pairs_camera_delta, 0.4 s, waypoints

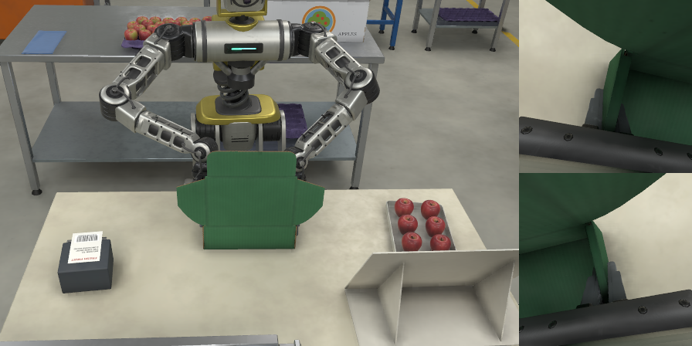R -151 138 1579, -2 96 29, -100 -1 -4, 8. L 93 163 1599, -1 96 28, -100 0 -5, 9. Base. Camera 1062, 3 -82 -57

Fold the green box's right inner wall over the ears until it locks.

R: position x=-2 y=+24 z=+12 rotation rx=+0.0 ry=+0.0 rz=+1.0 grip=-1 | L: position x=-2 y=+6 z=+5 rotation rx=-0.6 ry=+0.4 rz=+0.5 grip=-9 | base forward=+0 left=+0 turn_left=+0.0
